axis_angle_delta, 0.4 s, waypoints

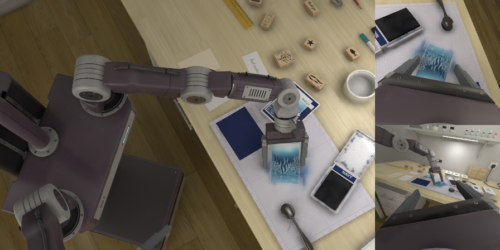R 405 -165 1073, 49 85 -16, 83 -41 38, 110. L 631 170 903, 19 -54 -82, -94 -33 0, 105. Camera 548 -204 2285, -17 28 -94, 96 28 -9

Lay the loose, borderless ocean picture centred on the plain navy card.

right position: 0.1 0.0 0.0
left position: 0.0 0.0 -0.3; rotation: 0.59 0.80 -0.11 0.1; gripper: 8.0
